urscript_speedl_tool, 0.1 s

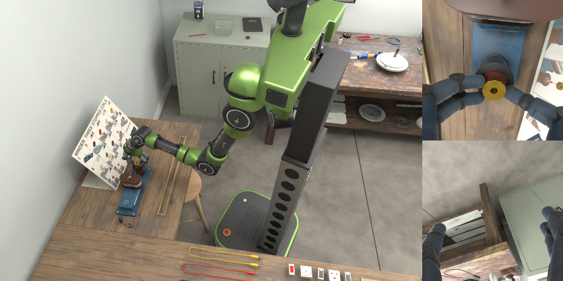R 358 1327 1489, 4 91 40, -92 -13 38, 126, tips 0 -75 146, 12 74 147, -12 74 147. L -383 1305 969, 4 100 -2, -99 4 15, 22, tips 0 22 130, 12 -18 130, -12 -17 130. Base. Camera 2175, 0 76 65, 100 1 0

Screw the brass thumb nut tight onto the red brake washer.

speedl(in_tool([0.000, 0.000, 0.000, 0.00, 0.00, 0.00]), a=5) # right
rq_move(0) # right
set_thumb([0.000, 0.000, 0.000]) # right
set_index([0.000, 0.000, 0.000]) # right
set_middle([0.000, 0.000, 0.000]) # right
speedl(in_tool([-0.037, -0.081, 0.010, 0.00, 0.00, 0.00]), a=5) # left
rq_move(205) # left
set_thumb([0.000, 0.019, -0.004]) # left
set_index([0.000, -0.020, 0.000]) # left
set_middle([0.000, -0.026, 0.000]) # left
set_base([0.000, 0.000, 0.00])
